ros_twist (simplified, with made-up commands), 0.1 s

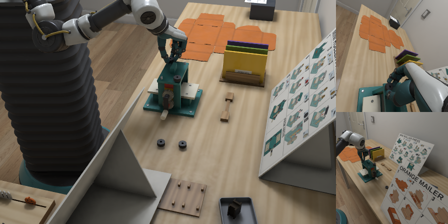R 508 -292 135, -1 -1 -100, 74 67 -1, 14, tips 13 32 123, 24 63 125, 6 61 124, -10 40 62, -21 40 56. Base. Camera 522 -1341 720, -2 79 -61, 100 1 -1

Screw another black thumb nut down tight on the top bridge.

twist: {linear: {x: 0.001, y: 0.004, z: 0.001}, angular: {x: -0.03, y: -0.03, z: -2.00}}
gripper: {position: 0.000}
thumb: {thumb_x: 0.000, thumb_y: 0.000, thumb_z: 0.000}
index: {index_x: 0.000, index_y: 0.000, index_z: 0.000}
middle: {middle_x: 0.000, middle_y: 0.000, middle_z: 0.000}
ring: {ring_x: 0.000, ring_y: 0.000, ring_z: -0.013}
little: {little_x: 0.000, little_y: 0.000, little_z: 0.000}
cmd_vel: {linear: {x: 0.000, y: 0.000}, angular: {z: 0.00}}
